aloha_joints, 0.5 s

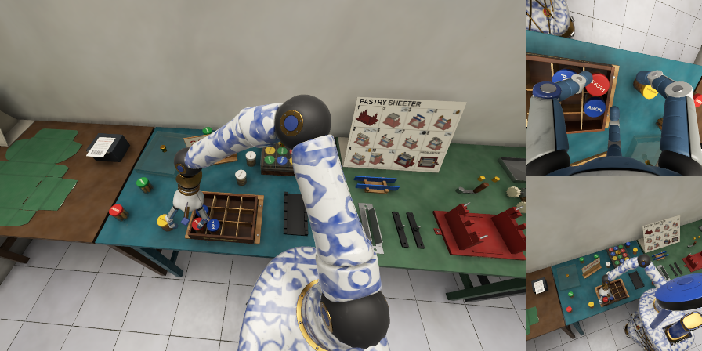R joints -18 51 47 100 -25 42 0, 300 429 113, -23 21 -95, 34 93 12, 71, tips 0 -43 147, 38 22 147, -37 22 147. Torso joints 581. Base. Camera 12 157 795, 58 5 -81, 8 -100 0
[-0.317, 0.882, 0.824, 1.746, -0.441, 0.727, 0.002, 0.50, 0.000, -0.043, 0.147, 0.038, 0.022, 0.147, -0.037, 0.022, 0.147, 0.581, 0.000, 0.000, 0.000]

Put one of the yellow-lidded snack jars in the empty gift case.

[-0.560, 1.016, 0.764, 1.405, -0.463, 0.816, 0.149, 0.50, 0.000, -0.044, 0.147, 0.038, 0.022, 0.147, -0.038, 0.022, 0.147, 0.580, 0.000, 0.000, 0.000]
